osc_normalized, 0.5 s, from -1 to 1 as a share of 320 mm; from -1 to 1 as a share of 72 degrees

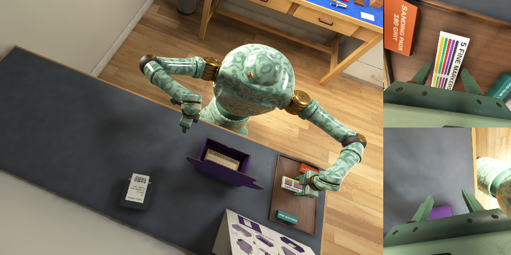R 470 -230 920, 0 2 -100, -100 1 0, 70. L 523 399 828, 0 0 -100, 100 5 0, 70. Base. Camera 848 -160 1780, -39 -5 -92, -36 93 10

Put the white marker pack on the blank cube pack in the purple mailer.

[0.000, 0.000, 0.000, 0.000, 0.000, 0.000, -0.28, -0.001, 0.000, -0.018, 0.000, 0.002, 0.000, 0.00, 0.000, 0.000, 0.000]
